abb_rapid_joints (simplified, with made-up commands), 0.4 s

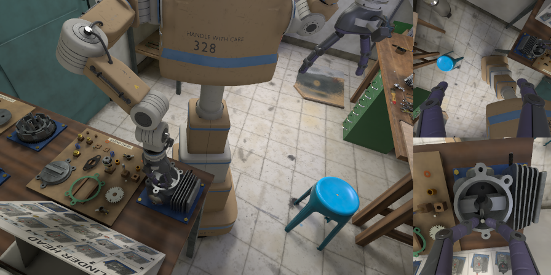R joints 95 21 -121 91 -58 3 103, 410 -209 84, 2 3 -100, 55 83 4, 11, tips 0 -14 145, 0 14 146. L joints 164 11 -140 93 -64 69 -115, 345 221 485, 0 0 -100, 0 -100 0, 126, tips 0 75 146, 0 -74 147. Torso joints 636. Base. Camera 841 -165 790, -66 14 -74, 9 99 10
T_ROB_R: MoveAbsJ [94.8,21.5,-121.5,90.8,-58.0,3.1,102.9], v10, fine, tool0;
T_ROB_R: g_MoveTo 11.0;
T_ROB_R: Set_thumb [0.0,-13.8,144.8];
T_ROB_R: Set_index [0.0,13.8,145.9];
T_ROB_L: MoveAbsJ [163.9,10.7,-140.0,93.5,-63.7,69.3,-114.6], v10, fine, tool0;
T_ROB_L: g_MoveTo 126.1;
T_ROB_L: Set_thumb [0.0,74.5,146.0];
T_ROB_L: Set_index [0.0,-74.1,146.5];
Set_torso [635.8];
Set_base [0.0,0.0,0.0];

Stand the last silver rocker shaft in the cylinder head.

T_ROB_R: MoveAbsJ [97.5,22.3,-120.0,93.0,-60.3,4.5,104.0], v60, fine, tool0;
T_ROB_R: g_MoveTo 13.5;
T_ROB_R: Set_thumb [0.0,-14.5,145.8];
T_ROB_R: Set_index [0.0,14.6,146.0];
T_ROB_L: MoveAbsJ [164.0,10.7,-139.9,93.6,-63.7,69.2,-114.6], v10, fine, tool0;
